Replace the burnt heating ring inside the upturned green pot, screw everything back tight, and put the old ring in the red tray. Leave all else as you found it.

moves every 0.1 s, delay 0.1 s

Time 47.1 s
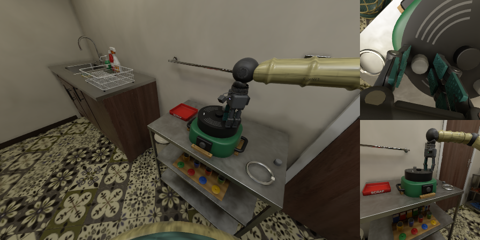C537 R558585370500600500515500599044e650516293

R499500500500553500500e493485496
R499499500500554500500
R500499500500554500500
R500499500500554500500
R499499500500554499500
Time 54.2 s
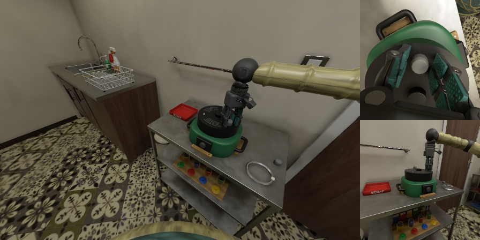C537 R558585370500600500400500495044e654530298

R499499499501552500500
R500500499500552500500
R500500500500552500500e496489497
R500500501500552500500
R500499500500552500500
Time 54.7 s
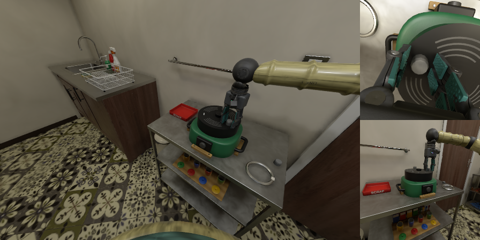C537 R558585370500600500440500580044e653522295

R499499500500552500500
R499499500500553500500
R500500500500553500500
R500500499500552500500
R499499499500552500500e493486495
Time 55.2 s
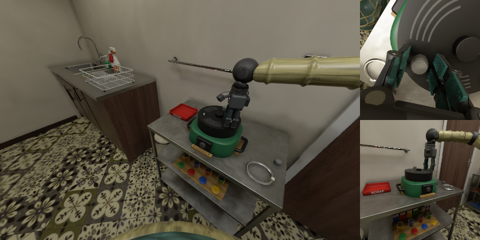C537 R559585370500600500535500594044e650514292

R499499500500553500500
R500500500500554500500
R500499500500555499500
R499499500500555499500
R499500500500554500500
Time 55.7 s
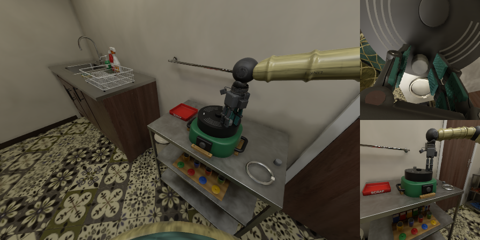C537 R558584370500600500598500520044e645504289

R500500500500554500500
R500499500500554500500e486479493
R499499500501555500500
R500500500501556499500
R500499499500557499500
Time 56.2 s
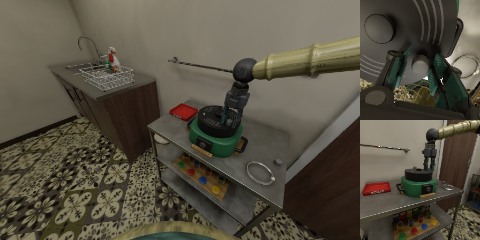C537 R559585370500600500568500426044e637492285

R499499500500557500500
R499499500500557500500
R500499500500557500500
R499499500500556500500e467473492
R499500500500551500500
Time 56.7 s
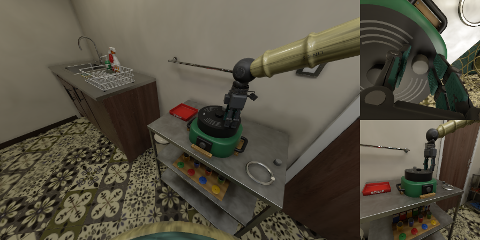C537 R559585370500600500467500406044e621476280

R500500500500547500500
R500499500500533500500e469481494
hold
R500500500500502499500
hold
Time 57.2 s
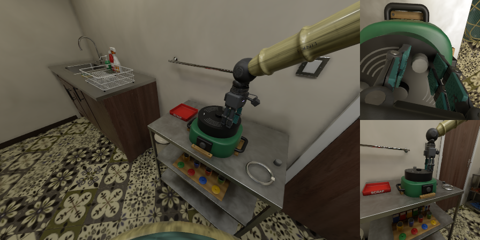C537 R559585371500600500420500439044e606466277

R500500500500500500500
hold
R500500500500500500460
R500500500500500500460
R500500500500500500460
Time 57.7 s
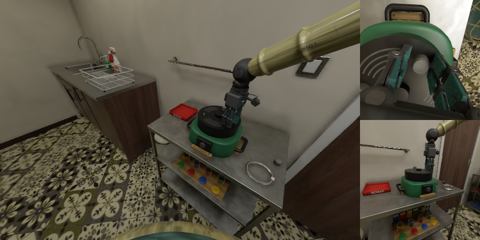C537 R559585371500600500420500440032e606466277

R500500500
R500500500500499500500
R500500500500482500500
R500500500500459500500
R500500500500446500500
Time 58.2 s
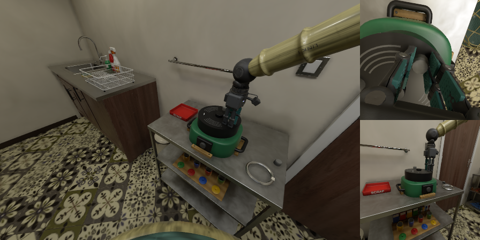C537 R559585370500600500433500425026e609468278

R500500500500443500500
R500500500500443500500
R500500500500443501500
R500500500500442501500
R500500500500442500500
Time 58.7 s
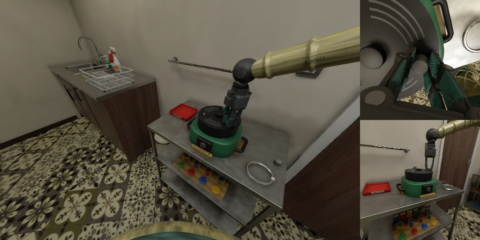C537 R559585370500600500534500406026e628483282

R499500500500444500500
R499500501500444500500
R499500500499445500500
R499500500499445500500
R499500500499445500500
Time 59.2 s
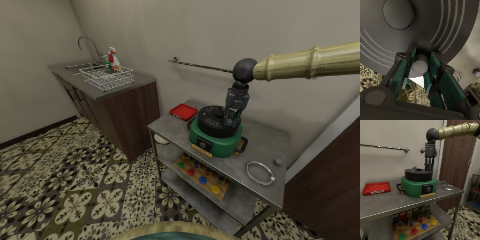C537 R559585370500600500598500482026e640497286

R499500500499445500500
R499500500500445500500
R499500500499445500500
R499500500499445500500e510522508
R499500500500447500500
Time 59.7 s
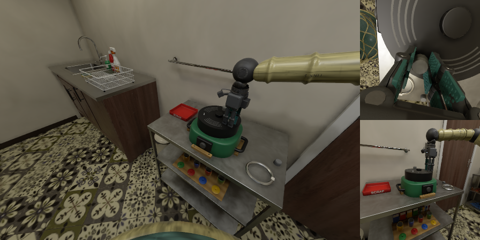C537 R559585370500600500565499576026e647508290

R499500500500448500500
R499500500499448500500
R499500500499448500500
R499500500499448500500
R499500500499448500500
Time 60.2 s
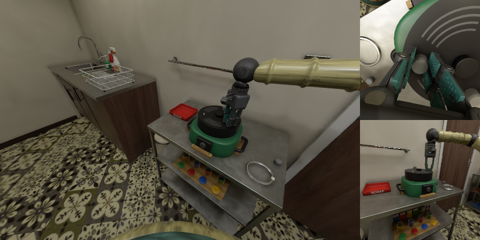C537 R559584370500600501473500596026e651518293

R499500500499447500500
R499500500499447500500e504516507
R499500500499448500500
R499500500499448500500
R498500500500449500500
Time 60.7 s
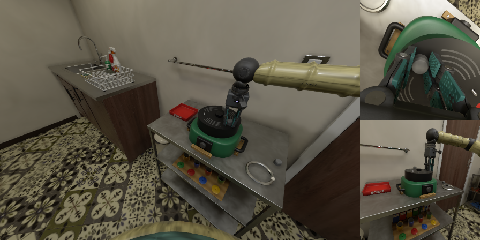C537 R559584370500600500405500530026e654526296

R499500500500449500500
R499500500500448500500
R499500500500447499500
R498500500500450499518e502513506
R498500500500468500500
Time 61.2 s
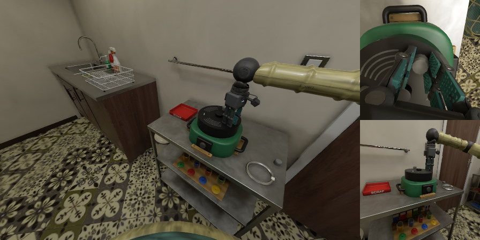C537 R559584370500600500421500438026e655532298

R499500500500488499500
R499499500500498499500
hold
R500500500
hold
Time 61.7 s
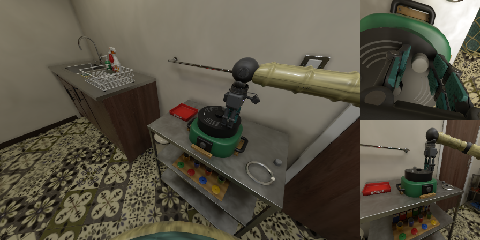C537 R558584370500600500435500424044e656534299

hold
hold
R499500500500522500500
R499500500500543500500
R499499500500551500500
R500499499500552500500
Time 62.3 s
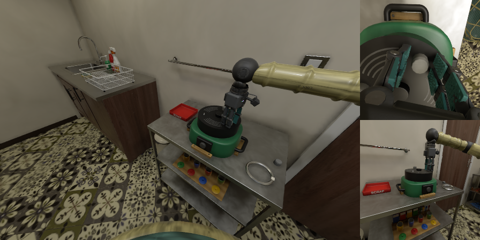C537 R558584370500600500414500448044e655532298

R500500500500552500500
R500500500500552500500e498490496
R500499500500552500500
R500500499500552500500
R500499500500552499500
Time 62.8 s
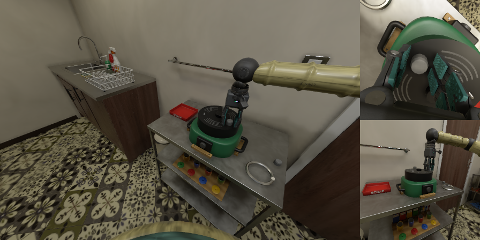C537 R559585370500600500410500543044e654525296

R499500500500552499500
R499500500500552500500e496488496
R500499500501552500500
R500499500501552500500
R499499500500553500500
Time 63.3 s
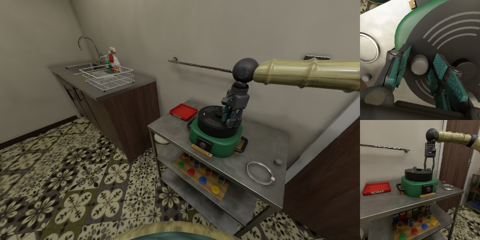C537 R559585370500600500485500599044e651518293

R499500500500552500500
R500500500500552500500e493486495
R500500499500553500500
R500499500500555500500
R499499500500555500500
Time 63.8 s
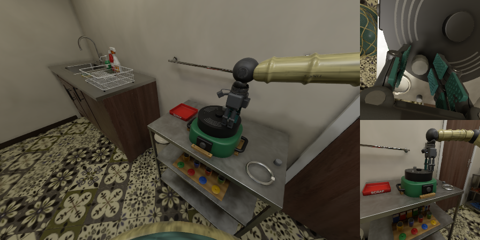C537 R559585370500600500575500566044e647509290

R499499500500555499500
R500500500500554499500
R500499500500554500500e488480493
R500499499500554500500
R500499500500555500500
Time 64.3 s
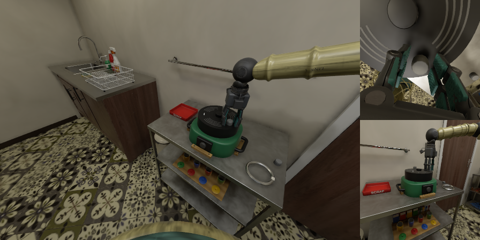C537 R559585370500600500595500470044e641497287

R499500500501555499500
R499500500500556499500
R499499500500557500500
R500499500500558500500
R500499499500558500500e469473491
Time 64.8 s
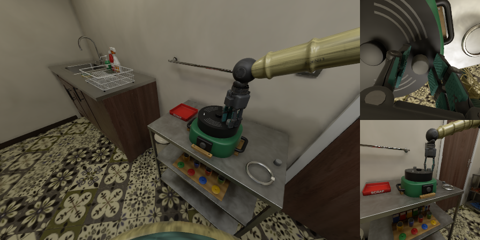C537 R559585371500600500520500402044e628483282

R499499500500556500500
R499500500500552499500
R500500500500548499500
R500499500500532500500e471482494
hold
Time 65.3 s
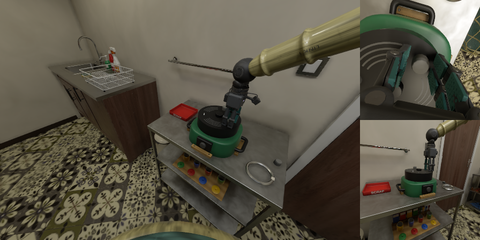C537 R559585370500600500428500431044e610468278

R500500500500502500500
hold
hold
R499499500500499500460
R500500500500500500460
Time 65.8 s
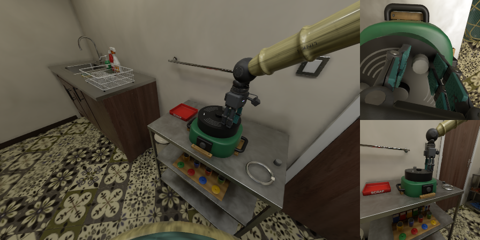C537 R559585370500600500420500440044e606466277

R500500500500500500460
R500500500500500500468
R500500501500498500500
R500500500500480500500
R500500500500458500500
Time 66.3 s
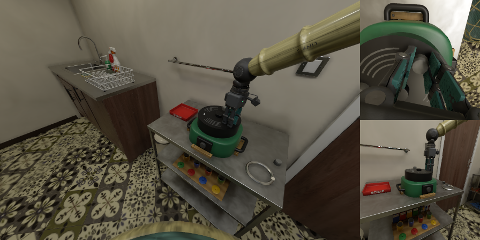C537 R559585370500600500421500439026e606467277

R500500500500445500500
R500500500500442500500
R500500500500442500500
R500500500500443501500
R500500500500442501500
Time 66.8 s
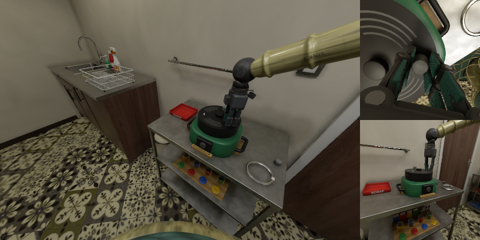C537 R559584370501600500504500400026e625480281

R500500500500442500500
R500500500500444501500
R500500501500444501500
R500500500500445500500
R499500500500446501500
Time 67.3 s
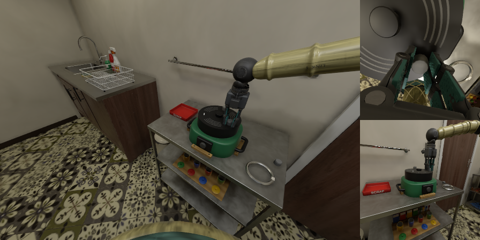C537 R559584370501600500589500455026e639495286

R499500500500445500500
R500500500500445500500
R500500500499446500500
R499500500499445500500e512523508
R499500500499445500500
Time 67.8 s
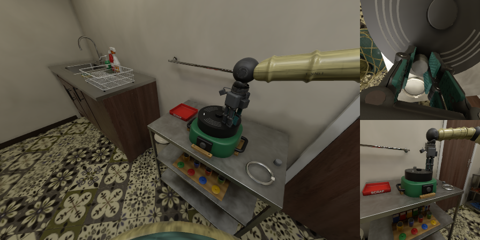C537 R559584370500600501585499553026e646506289

R499500500499446500500
R499499500499448500500
R499499500499448500500
R499499500499448500500
R499499500499447500500
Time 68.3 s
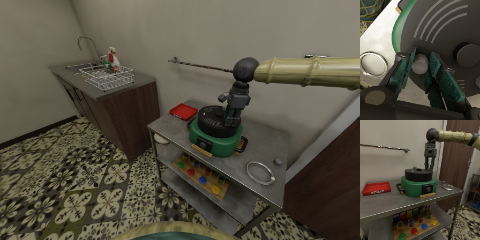C537 R559584370500600501501499600026e651516292

R499499500499448500500
R499499500499448500500
R499499500499448500500
R499499500499448499500e503514507
R499499500500447499500
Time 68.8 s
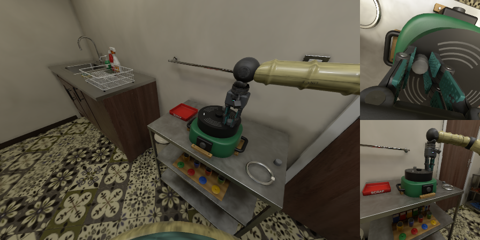C537 R559584370500600501417499556026e653524295

R499499500500448499500
R499499500500447499500
R499499500500448499500
R499499500500448499500
R499499500500452499500e502512505
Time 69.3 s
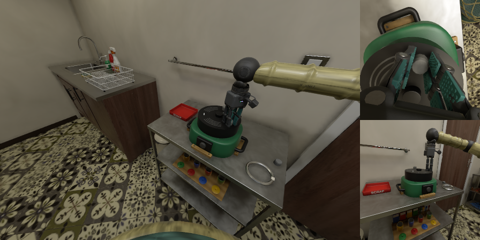C537 R559584370500600500408500461026e655531297

R499497500500470499500
R500497500
hold
R499499499
hold
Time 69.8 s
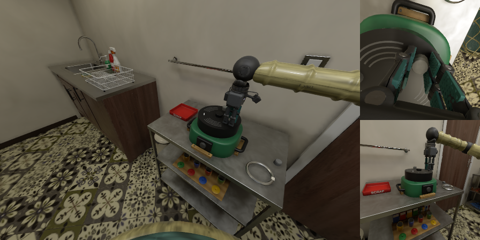C537 R559583370501600500435501424026e656534299

hold
R503487498500514500500
R510476496500530500500
R527478488500543500500
R543490481500550500500
R553497477500554500500
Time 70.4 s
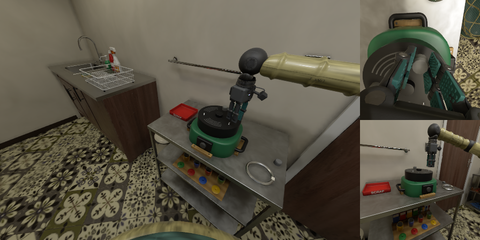C537 R564576368501600500411501455026e658530293

R555500476500555500500e529513450
R552504477500554500500e526518453
R551511478499554499500e523520455
R548523480499555499500
R541535483499555499500
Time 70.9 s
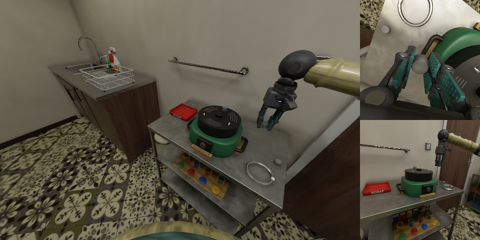C537 R593578355500600500415499553026e672537266

R530545487500555499500
R520552491500555499500
R510554495500553500500
R504553498500551500500e505519495
R501550499500550499500
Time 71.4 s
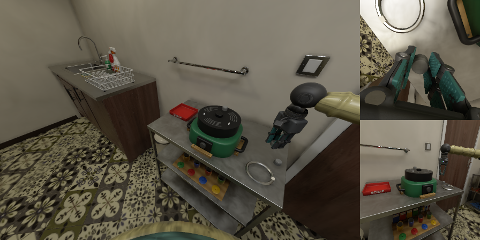C537 R608602349500600500501500600026e679549252

R500545500501549499500
R499533500501533500500
R499521499501514500500
R500510500
R500503500500500500500
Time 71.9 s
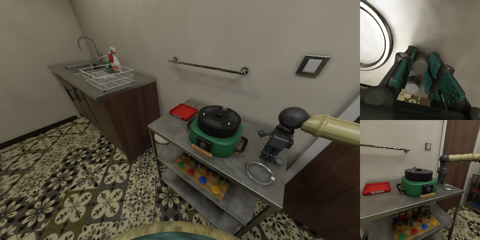C537 R608623349500600500563500577026e680555252

hold
hold
R500501500
R500500500500500500518
hold
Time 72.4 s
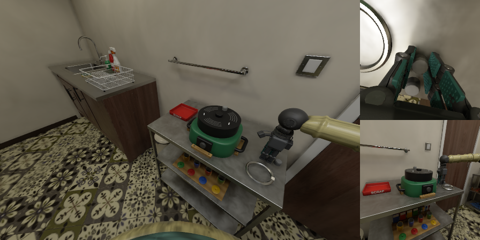C537 R608624349500600500563499577026e680555252

hold
hold
R499496500500501500500
R499479500500509500500
R499460500500519500504
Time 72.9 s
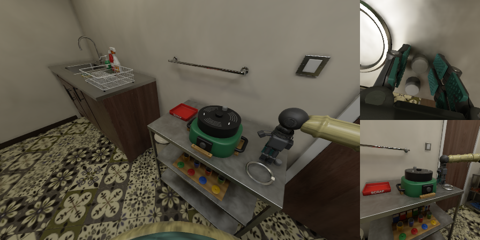C537 R608623349500600500565500576044e680555252

R499449501500533500500
R498448501500545500500
R495450505499550500500e495482507
R492451509499550500500
R487455515500550500500
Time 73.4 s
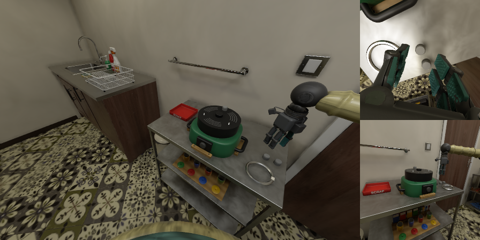C537 R607596350500600500599500512048e678547252

R482459521500550499500
R478465526499550499500
R474475532500549500500
R471482535500549500500e476468535
R470489537500549500500e473471538
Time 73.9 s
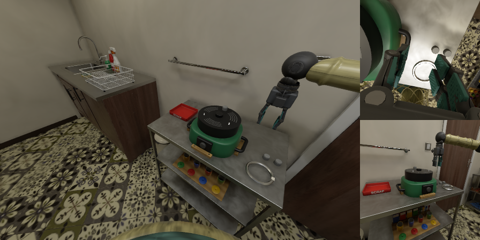C537 R596578364500600500569500427048e670529265

R469495538500550499500e471471537
R468498538501550499500e468472536
R467499539501551500500e465473536
R467500541501552500500e462474536
R466500542501553500500e459475536
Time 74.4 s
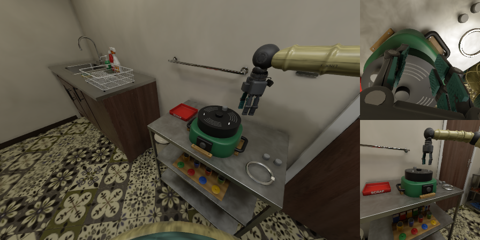C537 R577575387500600499471499404048e648510290

R470501537501548500500e460477530
R479501524501533500500e464472516
R488500512501519500500e457454499
R493499507501515500500e445442491
R493498508501515500500e439445491
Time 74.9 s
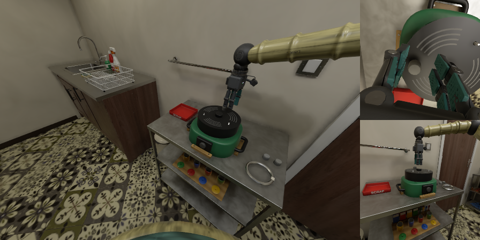C537 R567576399500600499425499434048e630496298

R493498509501515500500e439455495
R495499509501514500500e440463498
R494499508501514500500e441471500
R494498507500511499500e454481501
R497499503500505499500e478492501
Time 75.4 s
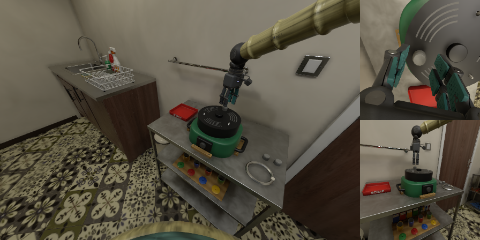C537 R564576404500600500410500457048e598473296

hold
hold
R499500500500500500500
hold
hold
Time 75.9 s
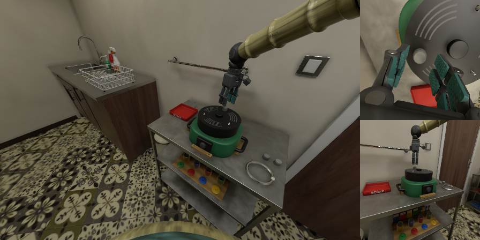C537 R564575404500600500409500459048e592471297

R499500500
hold
hold
hold
hold
R500512501
